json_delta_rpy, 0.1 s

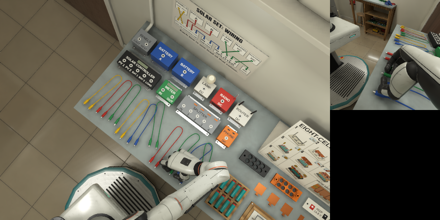R 474 -36 2, -38 -6 -92, -14 99 -1, 10, tips 25 45 154, 25 89 157, 9 62 105, -14 57 94, -30 55 85. Base. Camera 496 43 1404, 12 11 -99, 71 -70 1

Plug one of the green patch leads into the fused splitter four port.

{"arm": {"position": {"x": 5.2, "y": 0.6, "z": -0.6}}}
